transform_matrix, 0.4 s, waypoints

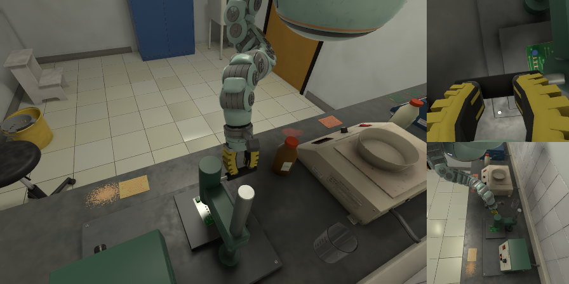R 147 417 208, -22 26 -94, 76 65 0, 31. Camera 136 770 640, 18 -68 -71, -96 -28 3
matrix: -0.613 0.757 -0.224 0.147 0.712 0.653 0.259 0.417 0.343 -0.001 -0.939 0.208; gripper: 0.031

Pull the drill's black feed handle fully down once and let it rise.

matrix: -0.620 0.753 -0.219 0.156 0.709 0.658 0.254 0.407 0.335 0.003 -0.942 0.237; gripper: 0.070
